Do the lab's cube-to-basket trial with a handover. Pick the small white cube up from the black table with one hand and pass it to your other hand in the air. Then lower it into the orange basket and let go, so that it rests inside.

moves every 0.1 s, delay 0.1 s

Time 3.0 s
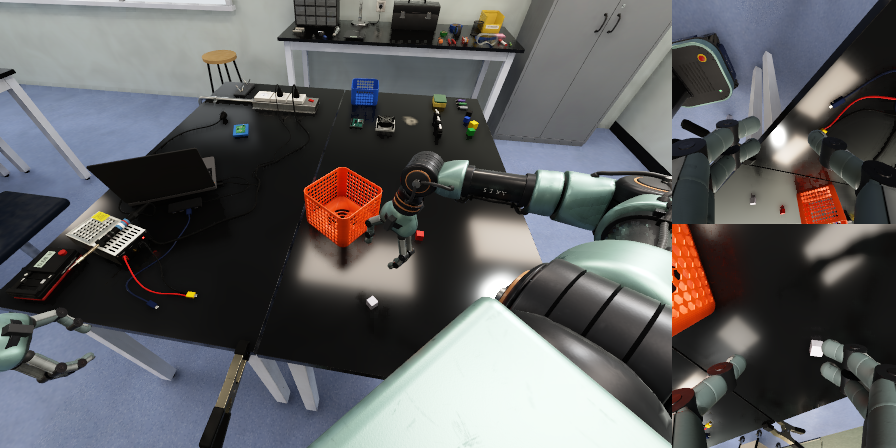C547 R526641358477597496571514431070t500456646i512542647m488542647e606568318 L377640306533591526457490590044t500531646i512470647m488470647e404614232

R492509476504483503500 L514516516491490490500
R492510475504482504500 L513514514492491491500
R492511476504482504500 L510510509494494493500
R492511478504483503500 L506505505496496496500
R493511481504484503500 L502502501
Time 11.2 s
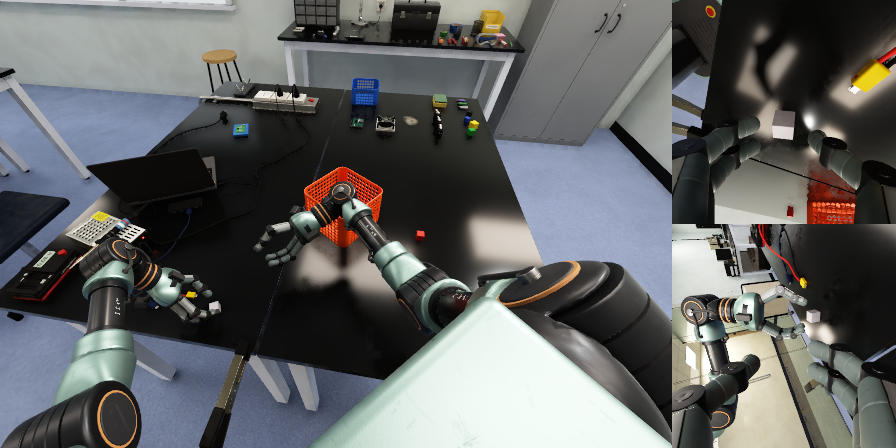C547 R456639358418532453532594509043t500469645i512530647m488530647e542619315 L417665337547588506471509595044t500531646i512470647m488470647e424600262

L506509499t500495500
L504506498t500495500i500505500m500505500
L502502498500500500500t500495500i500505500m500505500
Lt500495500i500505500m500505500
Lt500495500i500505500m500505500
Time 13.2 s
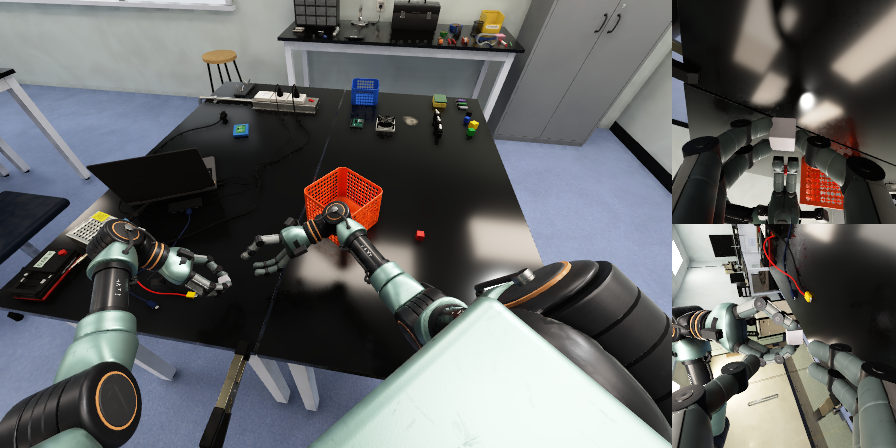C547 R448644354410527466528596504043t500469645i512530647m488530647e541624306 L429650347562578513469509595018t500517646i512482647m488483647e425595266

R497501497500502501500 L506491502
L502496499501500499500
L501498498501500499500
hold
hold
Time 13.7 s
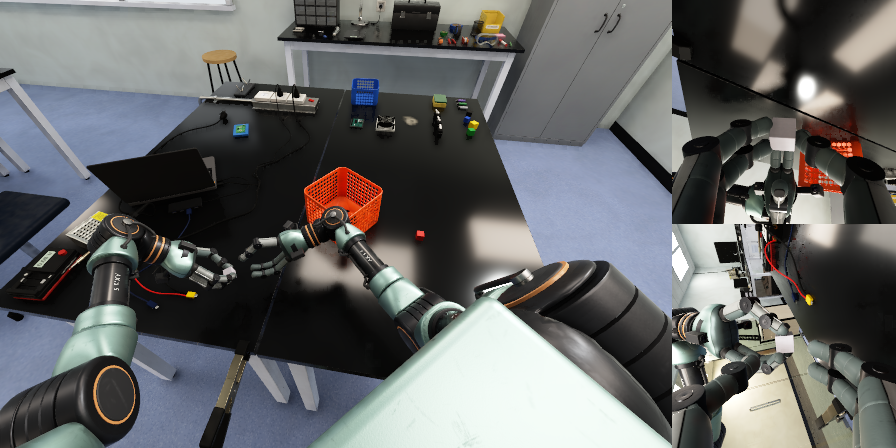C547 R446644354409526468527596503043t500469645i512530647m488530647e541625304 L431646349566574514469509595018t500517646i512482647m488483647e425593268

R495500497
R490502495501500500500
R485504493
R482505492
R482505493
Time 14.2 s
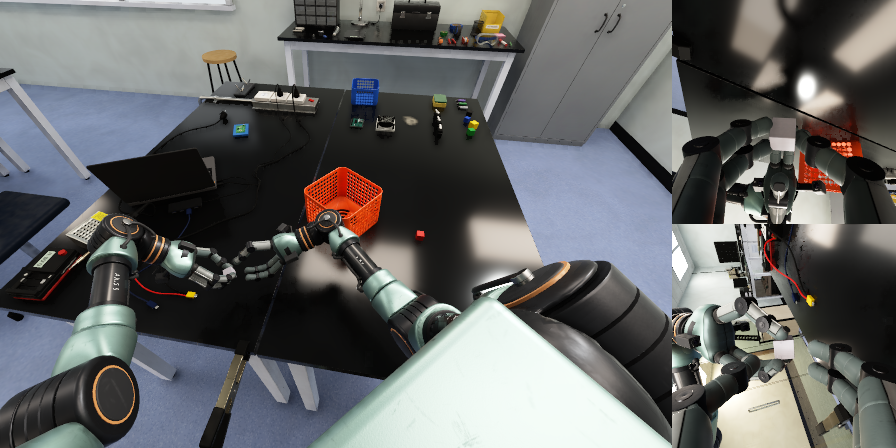C547 R441646352409526468527596504043t500469645i512530647m488530647e536625303 L431646349566574514469509595018t500517646i512482647m488483647e424593268

R484503493t500503500i500495499m500495499
R489502494t500504500i500494499m500494499
R493501495i500494500m500494500
R497500498t500504500i500495500m500495500
Rt500504500i500495500m500495500
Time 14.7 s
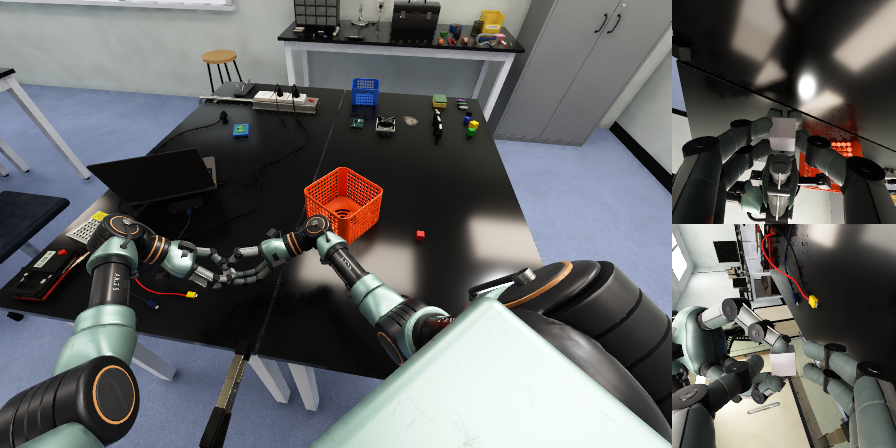C547 R435648350409526468527596504033t500474645i512523647m488523647e532625302 L431646349566574514469509595018t500517646i512482647m488483647e425593268

Rt500504501i500495500m500495500
R500499499500500501500t500504500i500495500m500495500
Rt500504500i500495500m500495500
Rt500505500i500495500m500495500
Rt500505500i500495500m500499500
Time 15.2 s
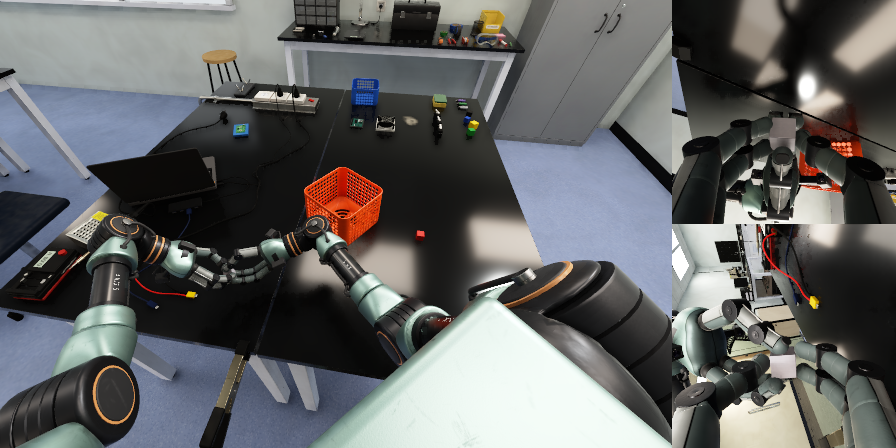C547 R435648350409526468526597504021t500479645i512517647m488518647e531625302 L431646349566574514469509595018t500517646i512482647m488483647e425593268

Rt500501500i500499500m500499500
Rt500504498i500496498m500495498 Lt500493498i500505499m500507498
Rt500509496i500492496m500491496 Lt500498499i500502499m500502499
Rt500512495i500489496m500489496 Lt500501500i500499500m500499500
Lt500502500i500498500m500498500
Lt500503500i500497500m500497500
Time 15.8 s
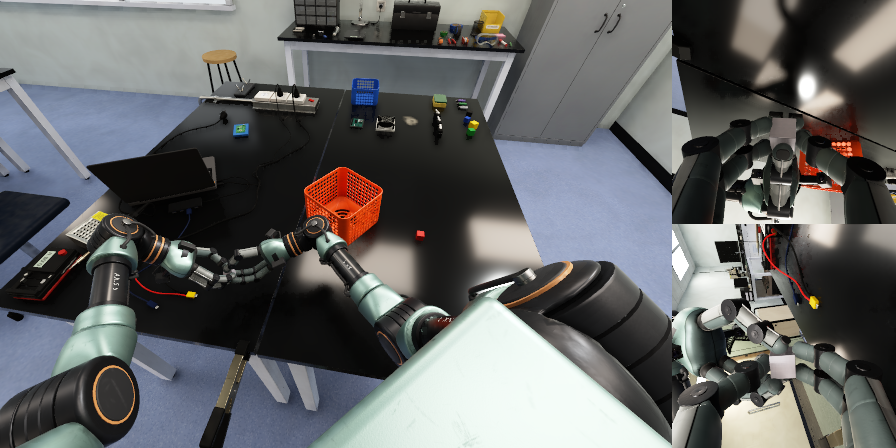C547 R435648350409526468526597504017t500481645i512516646m488516646e531625302 L431646349566574514469509595020t500519646i512481647m488481647e425593268

Lt500504500i500496500m500496500
R501499498t500512496 Lt500509500i500493500m500492500
Lm500494500
hold
Li500499500
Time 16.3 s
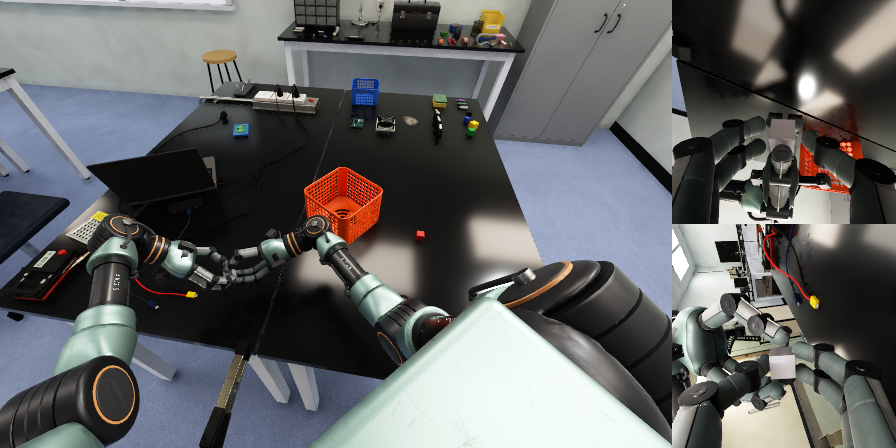C547 R435648350409526468526597504017t500481645i512516646m488516646e532625302 L431646349566574514469509595037t500527646i512474647m488474647e425593268

L500498498
R501498499 L498495497
R503497500 L494491496
R508494502501500499500 L488486495
R514491505501500498500 L483480495
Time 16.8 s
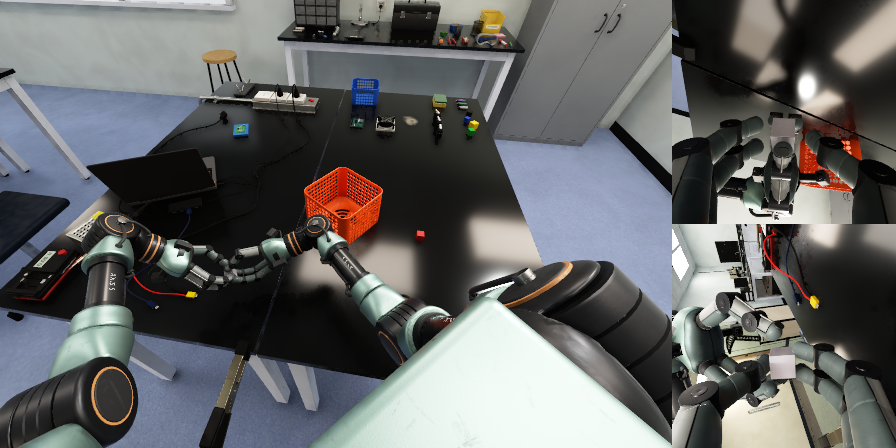C547 R436647351409526468526596504017t500481645i512516646m488516646e533625302 L429643348566574514469509595038t500529646i512473647m488473647e423593267

R521488511503499496500 L481477494
R525487516506498493500 L483477494
R528486522509497490500 L486482495
R529487525510496487500 L491488496
R530486527511496485500 L496494497
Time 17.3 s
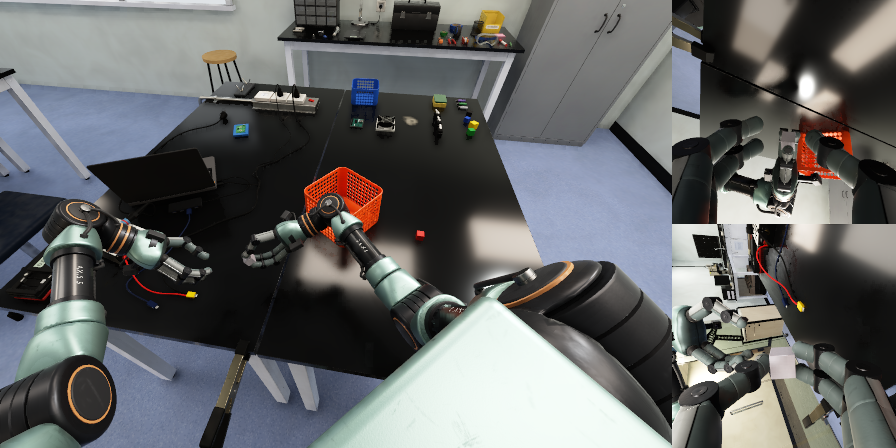C547 R448642359414540469538591515017t500481645i512516646m488516646e539623308 L421634347565574515469509595038t500529646i512473647m488473647e419591267

R531485528510497485500
R532484528510498485500
R532484529510498484500
R533484530510499483500
R533484530509500483500
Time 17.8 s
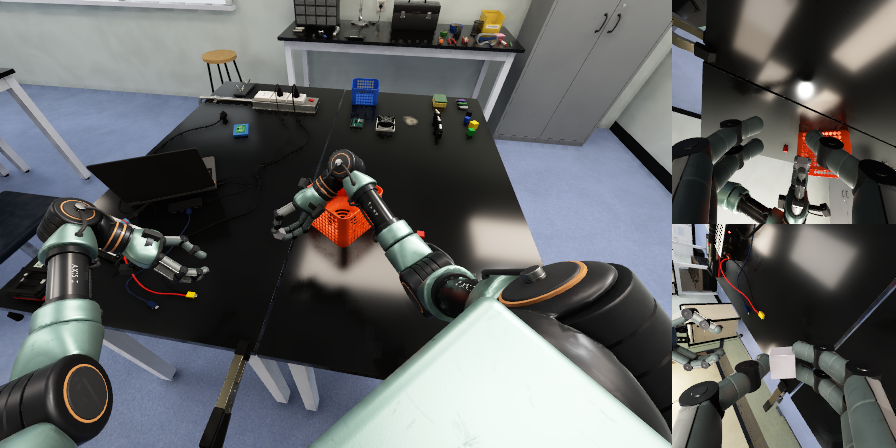C547 R466635375431568475560573532017t500481645i512516646m488516646e544615320 L420634347566574514469509595038t500529646i512473647m488473647e418590267

R533484530508501483500
R533486529507501483500
R534487530508502482500
R534489530507503482500
R534491530506504482500
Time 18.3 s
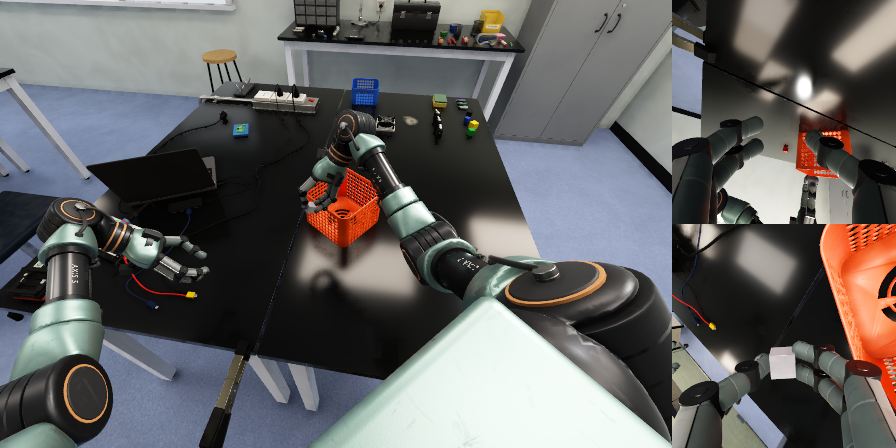C547 R484629392456589487580545539017t500481645i512516646m488516646e544605331 L420634347566574514469509595038t500529646i512473647m488473647e418590267

R533494530506505483500
R532497529506506483500
R530500527505507484500
R524501522504506486500
R518502516503505489500
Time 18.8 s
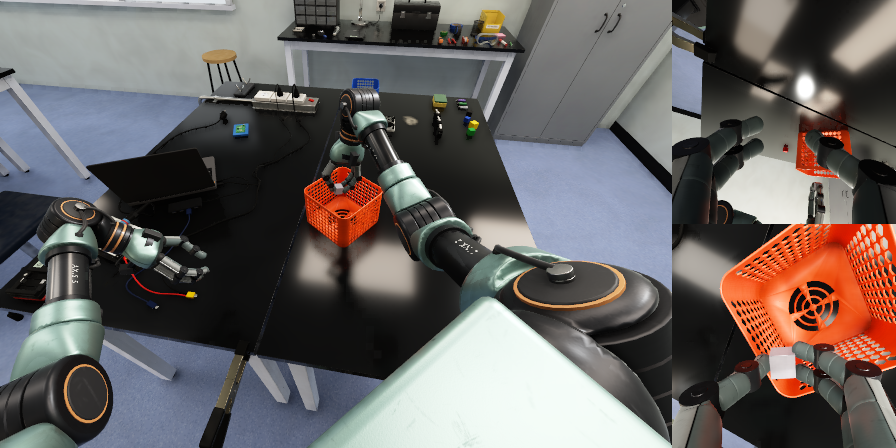C547 R503628408484599498593516532017t500481645i512515646m488516646e540596338 L420634347566574514469509595038t500529646i512473647m488473647e418591267

R510501508502503494500
R504500502501501497500
R501499500
hold
R500499498501500500500
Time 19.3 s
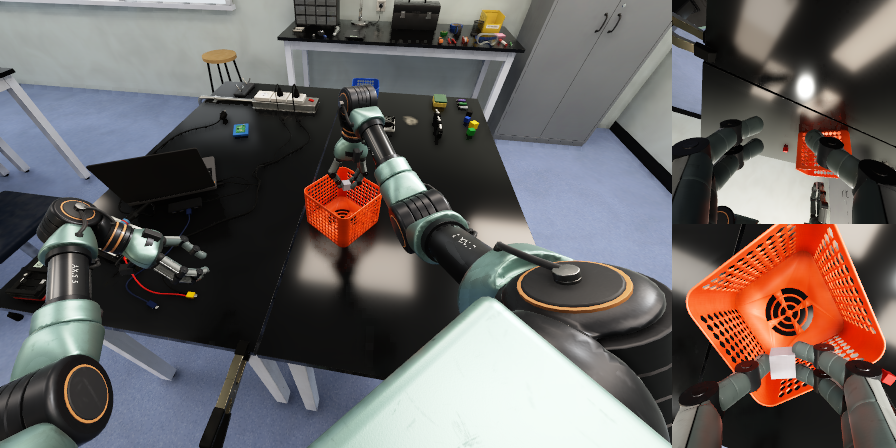C547 R507629412492600500595507529017t500481645i512515646m488516646e538592340 L420634347566574514469509595038t500529646i512473647m488473647e418591267

hold
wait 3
R499498498
R499498497
hold
hold
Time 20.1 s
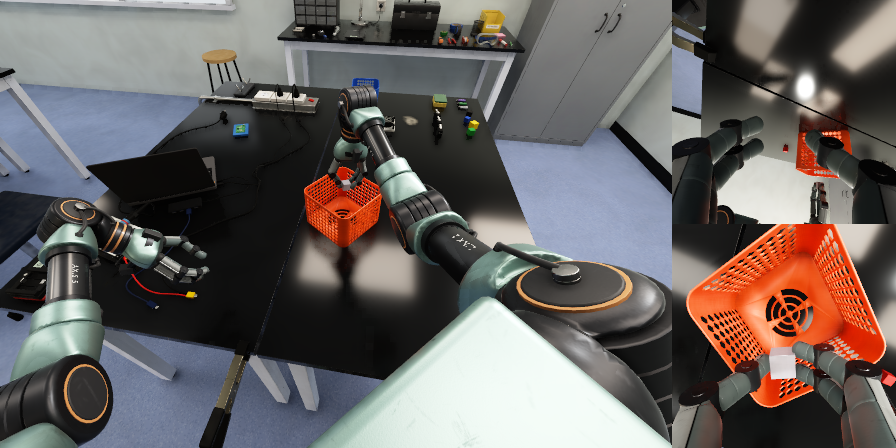C547 R507629412492600501595507529017t500481645i512515646m488516646e538593339 L420634347566574514469509595038t500529646i512473647m488473647e418591267

hold
R499507498
R498517498
R498530498
R498539498500500501500
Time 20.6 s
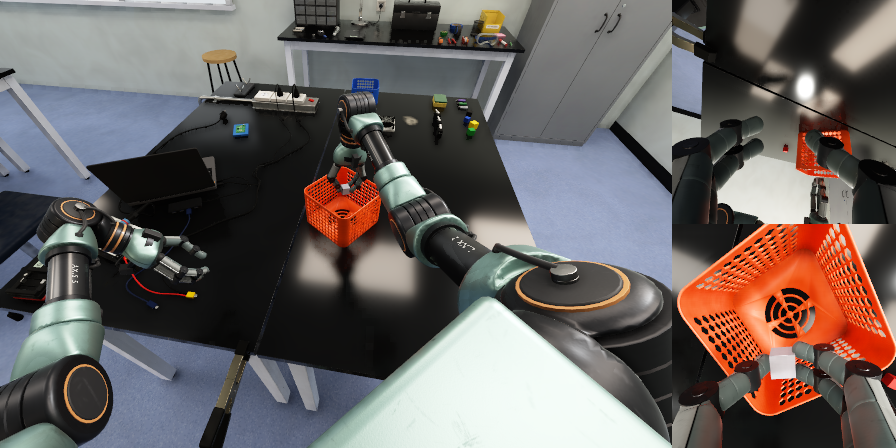C547 R506634412492600501595507529017t500481645i512515646m488516646e538594339 L420634347566574514469509595038t500529646i512473647m488473647e418591267

R498544498
R499544498
R500542498
R500536497
R500529497
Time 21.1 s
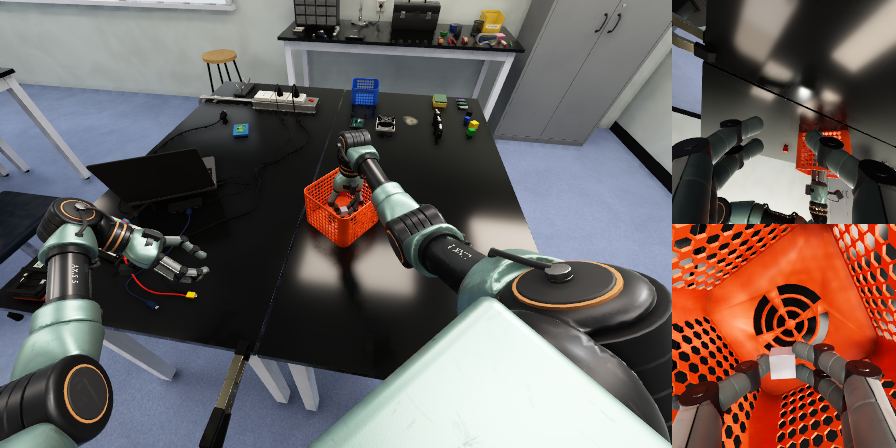C547 R506657412491600500595508529017t500481645i512515646m488516646e536598336 L420634347566574514469509595038t500529646i512473647m488473647e418591267

R500522498
R500514499
R500508498
R500504498
Rt500509496i500493497m500494498
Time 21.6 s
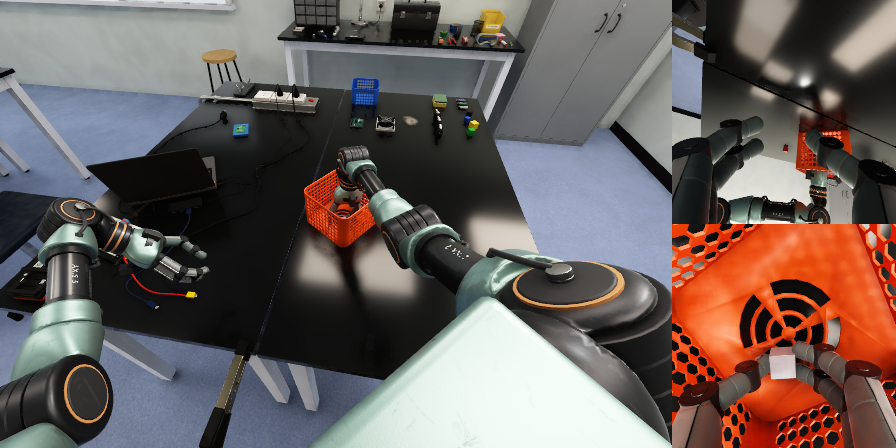C547 R506667412491600501595508529017t500481645i512515646m488516646e535598335 L420634347566574514469509595038t500529646i512473647m488473647e418591267

Rt500503499i500497499m500498499
Rt500499500i500501500m500501500
Rt500498500i500502500m500502500
Rt500497500i500503500m500503500
Rt500496500i500504500m500504500
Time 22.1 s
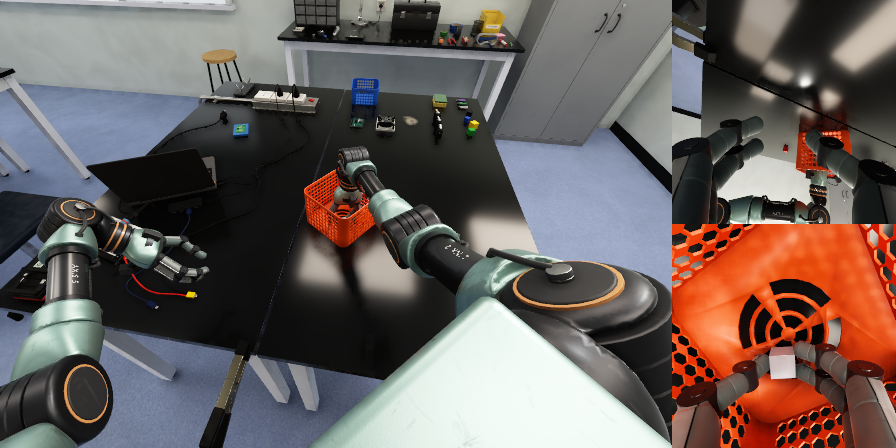C547 R506668412491600501595508529021t500479645i512517646m488518646e534598335 L420634347566574514469509595038t500529646i512473647m488473647e418591267

Rt500494500i500508500m500507500
Rt500496500m500506500
R500499498
Rt500499500m500502500
hold
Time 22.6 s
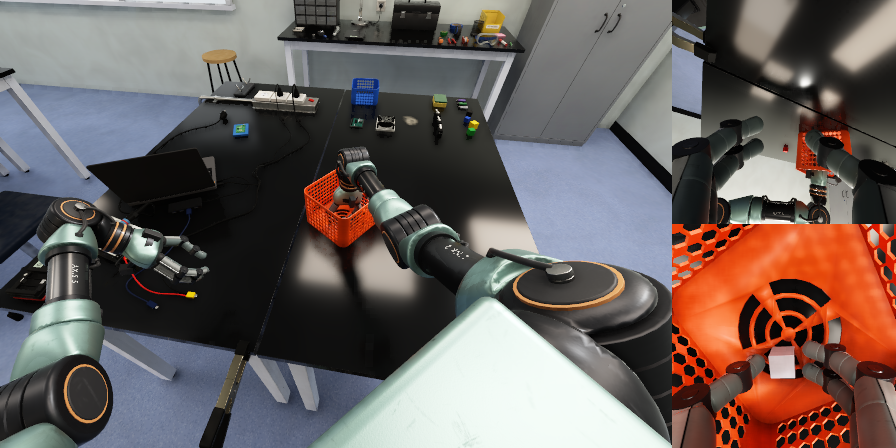C547 R506668412491600501595508529034t500473645i512525647m488525646e534598336 L420634347566574514469509595038t500529646i512473647m488473647e418591267

Rm500501500
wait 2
R500493497
R500487497
R501477497
R501466498
R501455498
